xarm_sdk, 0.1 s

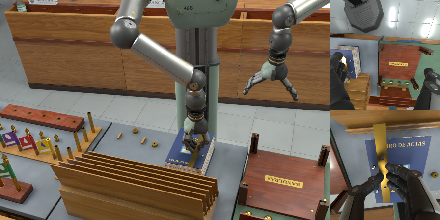R 500 -63 132, 1 0 -100, -36 -93 -1, 4, tips 0 -12 145, 23 10 146, 0 10 146, -23 10 147. L 427 225 303, -2 -4 -100, 38 92 -4, 126, tips 0 93 134, 23 -90 136, 0 -91 136, -23 -91 136. Base. Camera 1560 -166 1165, -78 -1 -62, 4 100 -6
right.set_servo_cartesian([500.3, -63.2, 131.8, -179.6, -0.3, -20.9])
right.set_gripper_position(29)
right.move_thumb(0.0, -11.6, 144.7)
right.move_index(23.0, 10.4, 146.3)
right.move_middle(0.0, 10.4, 146.4)
right.move_ring(-23.0, 10.3, 146.6)
left.set_servo_cartesian([427.3, 224.5, 302.8, -177.6, -0.4, 157.6])
left.set_gripper_position(850)
left.move_thumb(0.0, 92.6, 134.2)
left.move_index(23.0, -90.4, 135.9)
left.move_middle(0.0, -90.7, 135.8)
left.move_ring(-23.0, -90.6, 135.5)
base.move(0.0, 0.0, 0.0)

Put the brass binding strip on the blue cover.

right.set_servo_cartesian([495.4, -54.1, 131.0, -179.8, -0.3, -20.9])
right.set_gripper_position(0)
right.move_thumb(0.0, 0.3, 138.9)
right.move_index(23.0, 3.6, 143.7)
right.move_middle(0.0, 3.7, 143.8)
right.move_ring(-23.0, 3.6, 144.0)
left.set_servo_cartesian([427.2, 224.7, 302.7, -177.7, -0.4, 157.6])
left.move_thumb(0.0, 92.7, 134.3)
left.move_index(23.0, -90.3, 135.9)
left.move_middle(0.0, -90.2, 136.4)
left.move_ring(-23.0, -90.5, 135.6)
base.move(-0.1, 0.1, 0.0)
